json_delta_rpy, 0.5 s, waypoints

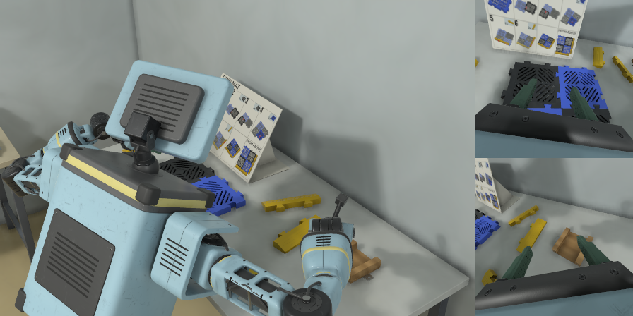R 465 -370 987, 74 36 -57, 44 -90 0, 88. L 467 368 987, 74 -35 -57, -43 -90 0, 66. Base. Camera -652 -1029 1978, 64 58 -51, 66 -75 -3

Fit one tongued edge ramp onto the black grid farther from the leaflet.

{"right": {"position": {"x": 0.0, "y": 0.1, "z": -0.1}}, "left": {"position": {"x": 46.5, "y": -32.7, "z": -35.8}, "rotation": {"roll": -15.5, "pitch": 4.0, "yaw": 2.1}}}
